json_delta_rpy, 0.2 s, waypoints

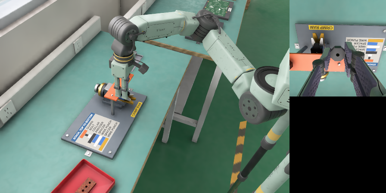R 681 116 164, 0 0 -100, -12 99 0, 27. Base. Camera 344 685 806, 28 -64 -71, -89 -46 6

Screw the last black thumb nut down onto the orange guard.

{"arm": {"position": {"x": 31.6, "y": 7.1, "z": 3.0}, "rotation": {"roll": 0.0, "pitch": 0.0, "yaw": 28.0}, "grip": 0.14}, "base": {"forward": -0.1, "left": 0.0, "turn_left": 0.0}}
